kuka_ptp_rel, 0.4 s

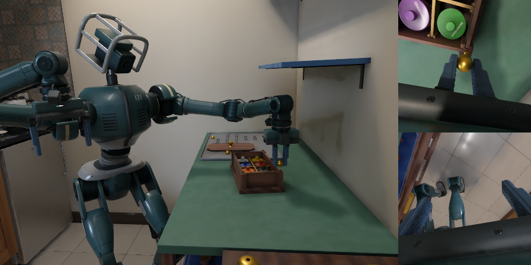R joints 115 62 -86 114 -68 109 -125, 372 -273 270, 0 0 -100, 0 -100 0, 110. L joints 78 44 -63 63 74 -103 -22, 569 375 113, -1 0 -100, 60 80 0, 23. Torso joints 311. Base. Camera 1141 -403 443, -78 58 -22, 60 79 -5

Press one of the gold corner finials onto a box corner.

R: PTP_REL {A1 -0.03, A2 0.01, A3 -0.01, A4 -0.04, A5 -0.02, A6 -0.01, A7 -0.05}
L: PTP_REL {A1 0.14, A2 -0.32, A3 -0.13, A4 -0.57, A5 -0.09, A6 0.11, A7 -0.22}
L: GRIP(0.4)
